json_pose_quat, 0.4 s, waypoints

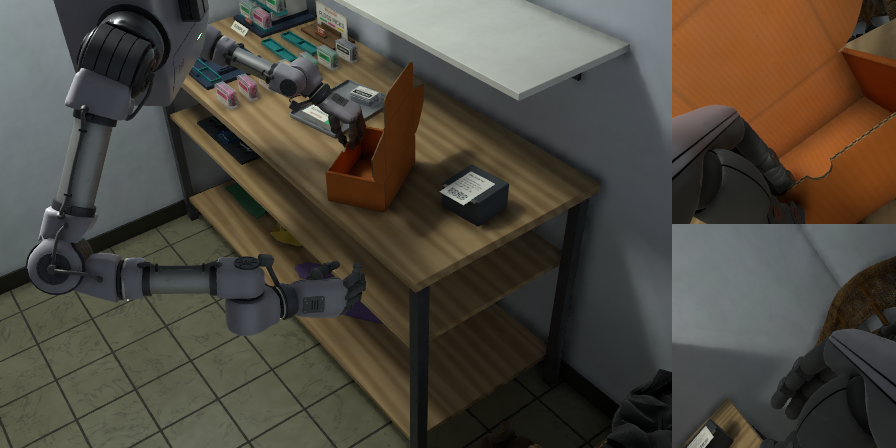R 387 -218 204, 25 93 -26, 97 -26 0, 26, tips 15 27 124, 22 67 126, 5 67 125, -13 67 122, -32 68 110. L 316 399 79, 17 -5 -98, -95 27 -18, 1, tips 15 -36 125, 21 -52 126, 5 -52 126, -11 -52 122, -29 -54 110. Base. Camera 585 -1301 1205, -15 76 -63, 99 14 -6
{"right": {"position": [0.387, -0.218, 0.204], "rotation": [0.373, -0.629, -0.483, -0.482], "gripper": 0.026, "thumb": [0.015, 0.027, 0.124], "index": [0.022, 0.067, 0.126], "middle": [0.005, 0.067, 0.125], "ring": [-0.013, 0.067, 0.122], "little": [-0.032, 0.068, 0.110]}, "left": {"position": [0.316, 0.399, 0.079], "rotation": [0.052, -0.599, 0.796, -0.071], "gripper": 0.001, "thumb": [0.015, -0.036, 0.125], "index": [0.021, -0.052, 0.126], "middle": [0.005, -0.052, 0.126], "ring": [-0.011, -0.052, 0.122], "little": [-0.029, -0.054, 0.110]}, "base": [0.000, 0.000, 0.000]}

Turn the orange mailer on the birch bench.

{"right": {"thumb": [0.015, 0.026, 0.124]}, "left": {"position": [0.314, 0.395, 0.079], "rotation": [0.054, -0.621, 0.778, -0.069], "gripper": 0.000, "thumb": [0.019, -0.063, 0.112], "index": [0.020, -0.035, 0.119], "middle": [0.005, -0.044, 0.121], "ring": [-0.011, -0.046, 0.120], "little": [-0.029, -0.051, 0.109]}}
